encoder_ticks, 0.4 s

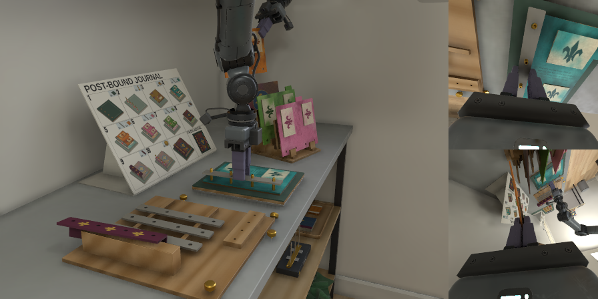R joints 89 59 -93 61 -72 50 34, 568 -385 1191, 12 76 -64, -92 32 21, 7. L joints 75 23 -118 88 -56 -12 -25, 427 137 876, -1 0 -100, 1 -100 0, 23. Torso joints 662. Base. Camera 87 997 1220, 39 -87 -29, -91 -41 -1
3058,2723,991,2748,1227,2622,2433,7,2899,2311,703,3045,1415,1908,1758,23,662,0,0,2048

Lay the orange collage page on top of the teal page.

3057,2723,991,2747,1227,2624,2432,0,2877,2300,696,3013,1435,1905,1741,14,662,0,0,2048
